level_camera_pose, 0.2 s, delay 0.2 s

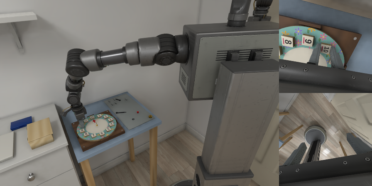R 701 268 1096, 0 100 0, 100 0 3, 110. L -398 711 844, 0 100 0, -52 0 86, 26. Camera 755, -2 50 86, 100 4 0
R675567524500600500600500503110 L401678461500600500448500586026

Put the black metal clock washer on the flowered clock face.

L401675461500600500448500586036
